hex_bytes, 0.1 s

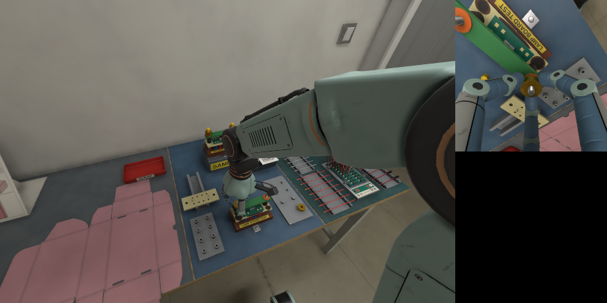R 32 502 318, -1 100 1, -80 0 -59, 21, tips 0 -18 146, 16 9 146, -16 10 147. Base. Camera 611, 0 66 75, 100 0 0

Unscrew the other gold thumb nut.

8008008008037F5556F3F800800800800800800800800800800800800
